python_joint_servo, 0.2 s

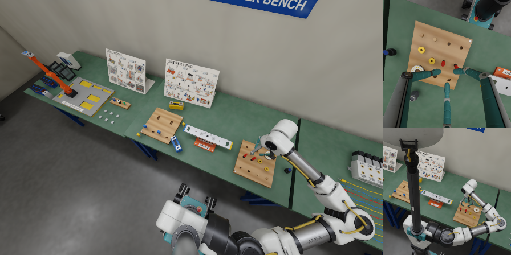R joints 98 56 -79 122 98 -100 -10, 520 -223 146, 1 1 -100, 22 98 1, 37, tips 0 -25 200, 22 12 199, -22 13 200. Torso joints 288. Base. Camera 113 18 974, 43 20 -88, 41 -91 -1
arm.servo_j([1.705, 0.977, -1.384, 2.132, 1.705, -1.740, -0.179])
arm.gripper.move(0.037)
arm.move_thumb(0.000, -0.025, 0.200)
arm.move_index(0.022, 0.012, 0.199)
arm.move_middle(-0.022, 0.013, 0.200)
torso.move(0.288)
base.move(0.000, 0.000, 0.000)

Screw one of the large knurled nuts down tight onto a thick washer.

arm.servo_j([1.639, 1.069, -1.401, 2.135, 1.634, -1.705, -0.410])
